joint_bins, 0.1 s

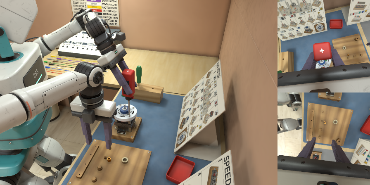R joints 138 50 -124 115 -61 84 -16, 388 -235 179, 0 0 -100, 94 -35 0, 60. L joints 116 16 -88 94 91 -80 56, 509 -37 263, 46 -21 -86, -42 -91 0, 42. Torso joints 285. Camera 482 -753 716, 7 83 -55, 100 -8 0

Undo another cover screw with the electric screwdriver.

128 128 128 128 128 128 128 120 128 128 128 128 128 128 128 63 128
